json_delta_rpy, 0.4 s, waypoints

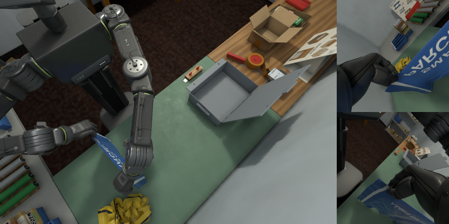R 348 -174 295, 0 -3 -100, -1 100 -3, 0, tips 13 31 104, 17 43 105, 4 43 105, -11 39 102, -23 40 91. L 609 -174 295, 14 -3 -99, 0 100 -3, 0, tips 13 -34 104, 18 -46 105, 3 -45 105, -11 -41 102, -23 -42 92. Base. Camera 690 -35 951, -26 23 -94, 67 74 -1

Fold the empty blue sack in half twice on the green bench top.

{"right": {"position": {"x": -0.2, "y": -0.1, "z": 0.1}, "thumb": {"thumb_x": 0.1, "thumb_y": 8.4, "thumb_z": -3.0}, "index": {"index_x": -0.4, "index_y": -5.5, "index_z": -2.1}, "middle": {"middle_x": -0.6, "middle_y": -2.2, "middle_z": -1.3}, "ring": {"ring_x": 0.1, "ring_y": -0.1, "ring_z": 0.3}, "little": {"little_x": 0.1, "little_y": 0.0, "little_z": 0.0}}, "left": {"position": {"x": 0.0, "y": 0.0, "z": 0.1}, "thumb": {"thumb_x": 0.1, "thumb_y": -2.6, "thumb_z": -0.9}, "index": {"index_x": -0.5, "index_y": 3.1, "index_z": -1.0}, "middle": {"middle_x": 0.1, "middle_y": 1.1, "middle_z": -0.5}, "ring": {"ring_x": 0.0, "ring_y": -0.4, "ring_z": 0.0}, "little": {"little_x": 0.1, "little_y": -0.4, "little_z": 0.0}}, "base": {"forward": 0.1, "left": 0.0, "turn_left": 0.0}}
